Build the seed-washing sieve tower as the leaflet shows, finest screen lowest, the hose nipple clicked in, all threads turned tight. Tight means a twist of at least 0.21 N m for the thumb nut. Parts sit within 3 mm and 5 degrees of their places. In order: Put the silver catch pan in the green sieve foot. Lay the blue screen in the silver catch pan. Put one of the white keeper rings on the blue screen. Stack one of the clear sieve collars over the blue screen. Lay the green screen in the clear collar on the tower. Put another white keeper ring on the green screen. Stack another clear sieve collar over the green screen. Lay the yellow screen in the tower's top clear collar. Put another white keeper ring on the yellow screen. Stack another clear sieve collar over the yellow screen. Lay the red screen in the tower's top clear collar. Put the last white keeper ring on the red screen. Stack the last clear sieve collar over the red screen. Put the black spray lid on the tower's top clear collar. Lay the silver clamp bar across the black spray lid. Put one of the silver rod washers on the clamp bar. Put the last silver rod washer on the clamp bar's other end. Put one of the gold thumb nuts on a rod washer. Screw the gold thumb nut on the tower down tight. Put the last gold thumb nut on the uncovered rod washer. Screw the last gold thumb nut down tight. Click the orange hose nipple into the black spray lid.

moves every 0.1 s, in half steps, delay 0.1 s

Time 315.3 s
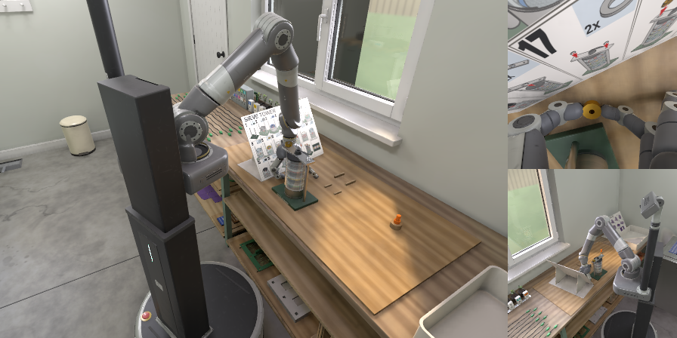C532 R538692536501600493599500516025t500473658i530621660m500522660r470624658e515536501

Rt500509496i500492506m500487494r500492506
Ri500492506m500487495r500492506
Rt500508497i500491506r500492506
Ri500492506r500492505
R499500498t500507497r500492505
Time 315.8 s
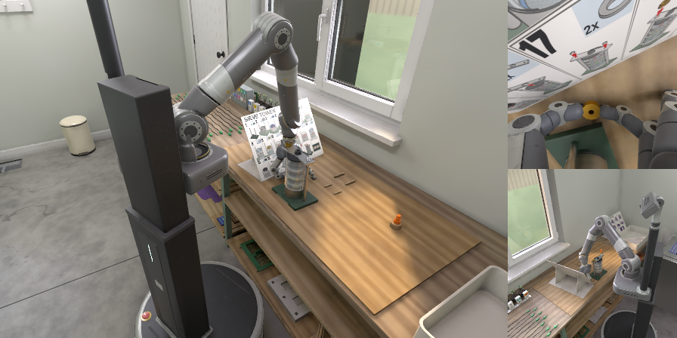C532 R539692536502600494599499515022t500474657i530617664m500520659r470613666e514535501

R499490498t500507498i500492506m500489495
R497474499t500506498m500490495r500492505
R499442498t500505498m500491496r500493504
R500412500
R500390500t500505498m500492496r500497502e452440446
